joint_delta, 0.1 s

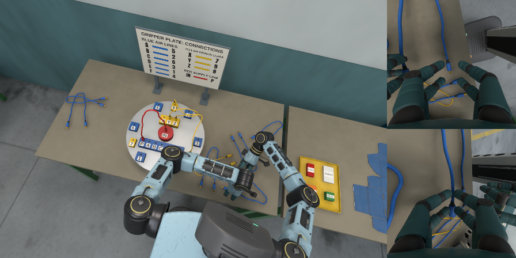R joints 60 26 -75 66 99 -104 -126, 409 -128 840, -64 19 -75, -72 18 67, 1, tips 19 -6 131, 19 11 131, -19 12 130, -19 -10 130. L joints 59 1 -85 100 60 -98 80, 304 -94 862, -1 0 -100, -96 27 1, 23, tips 19 20 131, 19 -20 131, -19 -20 131, -19 19 131. Torso joints 705. Base. Camera 67 109 1939, 42 5 -91, 27 -96 7

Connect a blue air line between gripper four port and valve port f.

R504478500451509479479499t500524485i500466478m500468480r500532480 L488490478464475530490499t500500500i500500500m500500500r500500500 B500500500
